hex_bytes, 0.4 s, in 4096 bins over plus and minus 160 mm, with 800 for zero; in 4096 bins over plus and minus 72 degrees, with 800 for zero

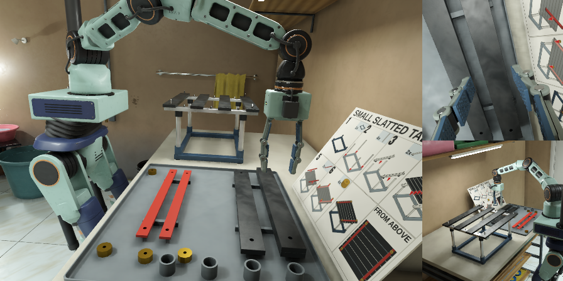R 183 233 612, 0 100 0, 100 0 -5, 58. Base. Camera 362, 1 28 96, 100 -5 0

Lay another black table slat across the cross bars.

7F77FC8B680080080093C800800800
